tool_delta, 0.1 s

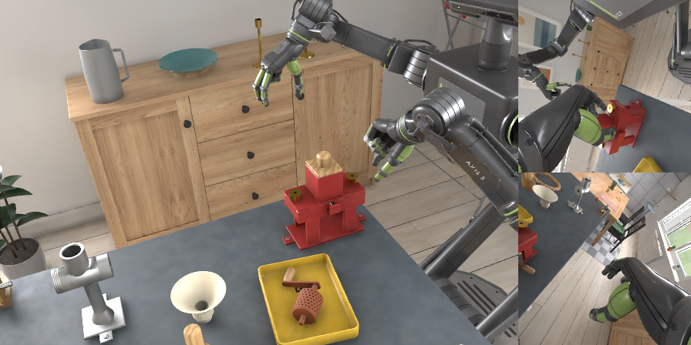R 8 553 1137, -1 100 0, -93 0 -36, 73, tips 15 3 124, 24 90 125, 6 91 125, -10 40 66, -21 40 59. L 191 590 851, -48 88 5, -11 -1 -99, 23, tips 16 -20 124, 15 -73 125, 6 -43 74, -10 -41 65, -21 -39 59. Base. Camera 779, -5 56 82, 100 8 0

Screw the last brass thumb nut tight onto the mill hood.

R500500501500500500499t500500500i500500500m500500500r500500499l500500500 L515532475491500484500t499500500i500500500m500500501r500501501l501500501 B500500500
